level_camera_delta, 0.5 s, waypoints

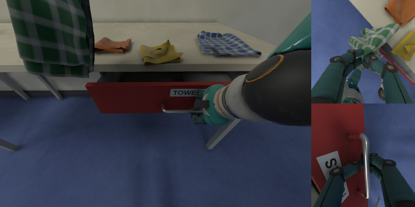R 131 255 220, -2 81 59, 0 59 -81, 0, tips 0 0 141, 12 3 145, -12 4 145. L -198 -59 232, -1 100 0, 75 1 66, 0, tips 0 10 147, 12 -6 147, -12 -6 148. Base. Head 0 46. Camera 945, 0 72 70, 100 0 0

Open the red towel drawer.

R500499497499500500500t500517489i500482490m500482490 L499500499499500501500t500484493i500510496m500511495 B488500500
